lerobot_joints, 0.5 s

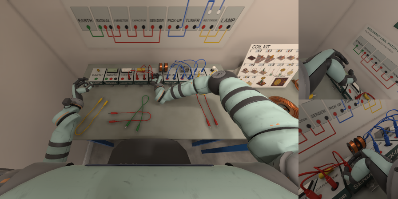R joints 76 24 -112 79 8 -82 -125, 595 -14 60, 68 69 -26, 71 -70 1, 0, tips 16 30 89, 16 47 91, 5 38 53. L joints -15 24 4 130 15 -23 112, 433 292 199, 76 -65 0, -65 -76 0, 11, tips 15 -23 90, 14 -57 91, 5 -37 62. Torso joints 285. Base. Head 0 55. Camera 104 1 577, 50 0 -86, 0 -100 0
{"right_j1.pos": 75.7, "right_j2.pos": 23.5, "right_j3.pos": -111.6, "right_j4.pos": 79.0, "right_j5.pos": 7.6, "right_j6.pos": -81.5, "right_j7.pos": -124.6, "right_grip.pos": 0, "right_thumb_x.pos": 16.1, "right_thumb_y.pos": 30.0, "right_thumb_z.pos": 89.3, "right_index_x.pos": 15.5, "right_index_y.pos": 46.5, "right_index_z.pos": 91.5, "right_middle_x.pos": 5.0, "right_middle_y.pos": 37.7, "right_middle_z.pos": 52.8, "left_j1.pos": -14.7, "left_j2.pos": 24.0, "left_j3.pos": 3.9, "left_j4.pos": 130.4, "left_j5.pos": 15.1, "left_j6.pos": -23.2, "left_j7.pos": 111.8, "left_grip.pos": 14, "left_thumb_x.pos": 14.6, "left_thumb_y.pos": -22.8, "left_thumb_z.pos": 90.1, "left_index_x.pos": 14.3, "left_index_y.pos": -56.8, "left_index_z.pos": 91.2, "left_middle_x.pos": 5.4, "left_middle_y.pos": -36.7, "left_middle_z.pos": 62.2, "t1.pos": 285.3, "forward.pos": 0.0, "left.pos": 0.0, "turn_left.pos": 0.0, "pan.pos": 0.0, "tilt.pos": 55.1}

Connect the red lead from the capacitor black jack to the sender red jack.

{"right_j1.pos": 74.2, "right_j2.pos": 21.8, "right_j3.pos": -112.6, "right_j4.pos": 75.5, "right_j5.pos": 6.7, "right_j6.pos": -79.6, "right_j7.pos": -124.2, "right_grip.pos": 0, "right_thumb_x.pos": 17.7, "right_thumb_y.pos": 49.5, "right_thumb_z.pos": 77.4, "right_index_x.pos": 20.7, "right_index_y.pos": 26.8, "right_index_z.pos": 76.8, "right_middle_x.pos": 5.0, "right_middle_y.pos": 37.8, "right_middle_z.pos": 52.8, "left_j1.pos": -14.4, "left_j2.pos": 24.0, "left_j3.pos": 3.9, "left_j4.pos": 130.3, "left_j5.pos": 15.2, "left_j6.pos": -23.5, "left_j7.pos": 111.9, "left_grip.pos": 14, "left_thumb_x.pos": 14.5, "left_thumb_y.pos": -22.9, "left_thumb_z.pos": 90.1, "left_index_x.pos": 13.8, "left_index_y.pos": -57.4, "left_index_z.pos": 90.9, "left_middle_x.pos": 5.4, "left_middle_y.pos": -36.8, "left_middle_z.pos": 61.6, "t1.pos": 284.8, "forward.pos": 0.1, "left.pos": 0.2, "turn_left.pos": 0.0, "pan.pos": 0.0, "tilt.pos": 55.0}
